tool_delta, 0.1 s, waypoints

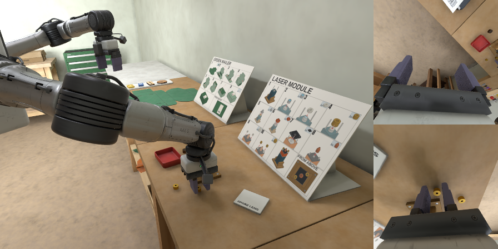R 13 461 590, 0 100 0, -93 0 -36, 28. L -324 165 999, 0 100 0, 77 0 -63, 94. Base. Camera 495, -2 40 91, 100 6 0

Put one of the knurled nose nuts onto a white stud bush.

R499500513500500500500 L500500500 B500500499
